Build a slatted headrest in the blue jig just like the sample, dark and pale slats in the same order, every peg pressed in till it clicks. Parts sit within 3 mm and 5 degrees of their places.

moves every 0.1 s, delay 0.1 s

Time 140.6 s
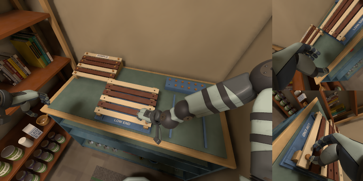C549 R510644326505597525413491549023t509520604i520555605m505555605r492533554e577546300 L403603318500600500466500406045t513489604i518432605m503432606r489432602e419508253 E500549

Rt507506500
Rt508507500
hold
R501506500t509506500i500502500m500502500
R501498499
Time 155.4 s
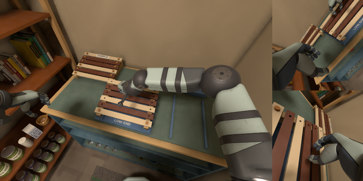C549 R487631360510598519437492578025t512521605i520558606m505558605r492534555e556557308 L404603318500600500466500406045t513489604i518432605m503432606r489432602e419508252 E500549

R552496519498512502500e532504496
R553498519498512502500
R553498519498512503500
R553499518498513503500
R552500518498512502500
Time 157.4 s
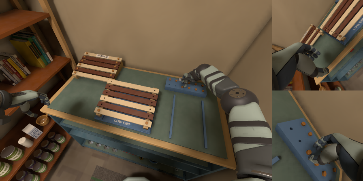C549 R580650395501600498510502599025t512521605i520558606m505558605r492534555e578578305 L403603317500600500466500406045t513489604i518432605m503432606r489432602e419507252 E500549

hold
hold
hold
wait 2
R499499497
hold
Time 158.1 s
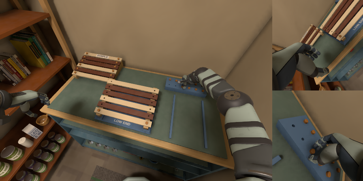C549 R580654395501600498510502599025t512521605i520558606m505558605r492534555e577580305 L403603317500600500466500406045t513489604i518432605m503432606r489432602e419507252 E500549

hold
hold
R500501498t500504500i500497500m500498500
R500503499t500507500i500494500m500495500
Ri500494500m500495500
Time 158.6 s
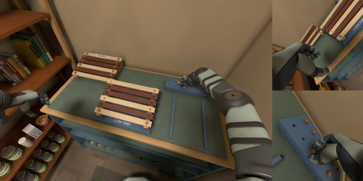C549 R580654395501600499510501599022t512522605i520556606m505556605r492534555e577580305 L403603317500600500466500406045t513489604i518432605m503432606r489432602e419507252 E500549

Rt500507500i500493500m500495500
Rt500508499i500493500m500495500
Rt500508499i500493499m500495500
Rt500503499i500498499m500494500
R500502497500499500500m500496500
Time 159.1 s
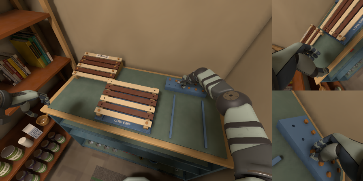C549 R580654395501600499510501599009t512527606i520549606m505549606r492534555e576581306 L403603318500600500466500406045t513489604i518432605m503432606r489432602e419508252 E500549

Rt501509497i499494498m500498498
Rt502514496i499492498m499497497r500500498
Rt502518494i498490497m499495496
R500501498t502516495r500500497
R500498498m500495498
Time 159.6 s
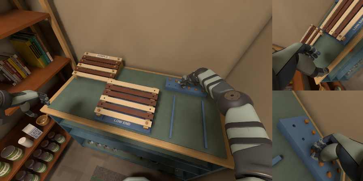C549 R580654395501600499510501600006t511529605i521548606m505548604r492534554e577580306 L403603318500600500466500406045t513489604i518432605m503432606r489432602e419508252 E500549

R500492498r500500498
R500484498
R500476498t503515495r500500498
R500472497
R498470496r500500498
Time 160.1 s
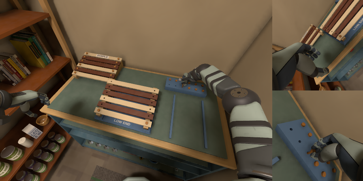C549 R580647395501600499509501600006t511529605i521548606m505548605r492534551e579576305 L403603317500600500466500406045t513489604i518432605m503432606r489432602e419507252 E500549

R490473488501495499500e518480491
R479477478501489498500t504515495r500501498e528479484
R471484468502485498500e532483481
R466490463503483498500
R464495460502482497500
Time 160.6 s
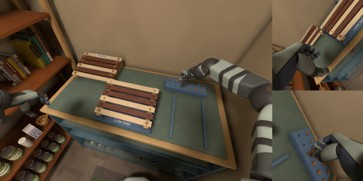C549 R571636385504600502493498600006t512529605i521548606m505548605r492535548e590565299 L403602317500600500466500406045t513489604i518432605m503432606r489432602e419507252 E500549

R462495460502481497500i497490496r500501499
R463495461502481497500
R463495461502481497500
R463495461502481497500
R463495461502482498500e506498494
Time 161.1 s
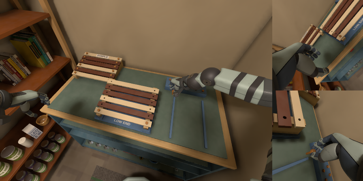C549 R552634365508599508460496592006t512529605i520549606m505548605r492536547e600560291 L403603318500600500466500406045t513489604i518432605m503432606r489432602e419508252 E500549

R463495461502482498500
R464495461502481497500
R464495461503481497500
R463495460503482497500
R463495460502482497500
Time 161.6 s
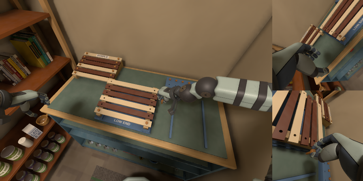C549 R533631345509598516432494573006t512529605i520549606m505548605r492536547e601557288 L403602318500600500466500406045t513489604i518432605m503432606r489432602e419507252 E500549

R464495462502482497500e491495507
R469500467502484498500
R475506474502486498500
R486513486501492499500
R496517497500497500500
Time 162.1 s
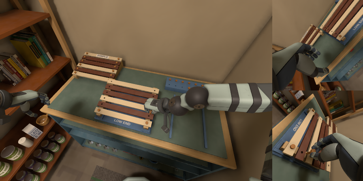C549 R517631330508597523414495551006t512529605i520549606m505548605r492536547e597555292 L403603318500600500466500406045t513489604i518432605m503432606r489432602e419508252 E500549

R501512501
R502504501
hold
hold
hold
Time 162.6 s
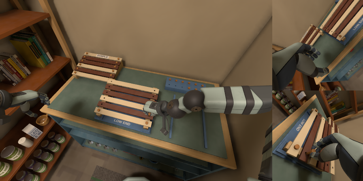C549 R517636330508597522413495550006t512529605i520549606m505548605r492536547e596558294 L403603318500600500466500406045t513489604i518432605m503432606r489432602e419508252 E500549

hold
R500500500
hold
R500500500
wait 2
R501499499
R501500499501500501500
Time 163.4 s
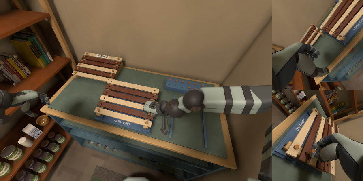C549 R516636330508597522413495550006t512529605i520549606m505548605r492536547e596558294 L403603318500600500466500406045t513489604i518432605m503432606r489432602e419508252 E500549

R501502498502499502500t502515495i498489496m500496498
R500503499503499502500
R500503501
R500503502
R500503501
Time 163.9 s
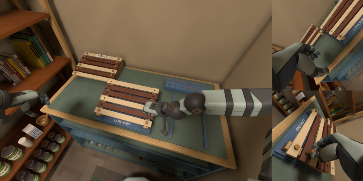C549 R516637330505597525413492549006t511529605i520548606m505548605r492536547e597561293 L403602318500600500466500406045t513489604i518432605m503432606r489432602e419508252 E500549

hold
R501500499
hold
hold
hold
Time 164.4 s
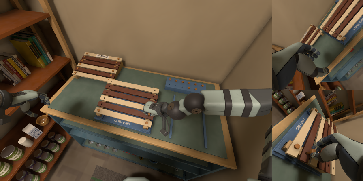C549 R516638331505597525413492549006t511529605i520548606m505548605r492536547e597561293 L403603318500600500466500406045t513489604i518432605m503432606r489432602e419508252 E500549

R500502500
R500504500
R500505500
R501505500
R501506501
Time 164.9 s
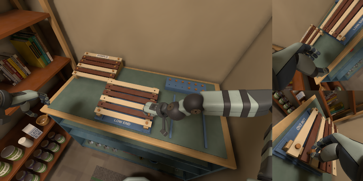C549 R516639331505597525413492549006t511529605i520548606m505548605r492536547e597562294 L403603318500600500466500406045t513489604i518432605m503432606r489432602e419508252 E500549

R502508501
R502510501
R502510501
R502508501
hold
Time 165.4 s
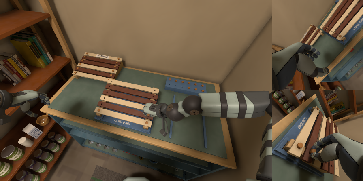C549 R516642332505597526413491549006t511529605i520548606m505548605r492536547e597564295 L403603318500600500466500406045t513489604i518432605m503432606r489432602e419508253 E500549

Rt504515495i498489496m500496499
hold
Rt503511497i498491497m500497499
R502500499t501504499i499497499m500499499
R501496498t500499500i499501500m500501500e500501500
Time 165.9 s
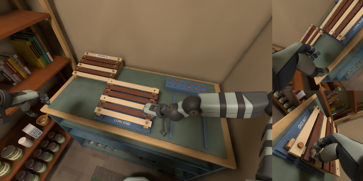C549 R516643333505597526413491549006t511529605i521548606m505548605r492536547e597565295 L403603318500600500466500406045t513489604i518432605m503432606r489432602e419508253 E500549

R500492497
R498487497t500499500i499501500m500501500
R493488500t500499500
R489493503t501497500i500504500m500504500r500499503
R491500505t501495500i500507499m500507500r500499504
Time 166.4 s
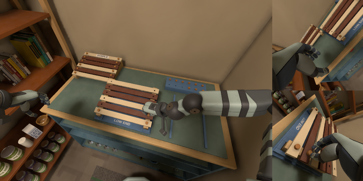C549 R515639332505597525413492549009t511528605i520550606m505550605r492536547e596562295 L403602318500600500466500406045t513489604i518432605m503432606r489432602e419508252 E500549

R496505505i500505499m500505500r500499504
R499508503r500499505
R501508501r500499504
R503510501t501500500r500499503
R503512502
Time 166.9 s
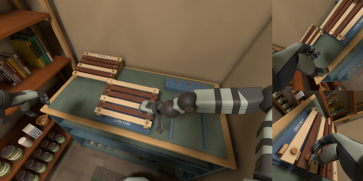C549 R512641334505597525413492549020t512523605i520555605m505555605r492534554e593563297 L403602318500600500466500406045t513489604i518432605m503432606r489432602e419508253 E500549

Rr500500501
Rt501499500
hold
hold
R502496498t501497500i500502500m500502500
R505486499499502501500
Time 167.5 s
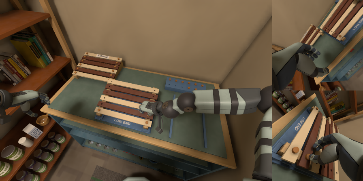C549 R513642335505597525413492549020t512523604i520555605m505555605r492534555e593564298 L403603318500600500466500406045t513489604i518432605m503432606r489432602e419508253 E500549

R517478509499508502500
R533478519498514502500
R543485528497517503500e521497483
R546493532497519503500e518504486
R547499534497519503500
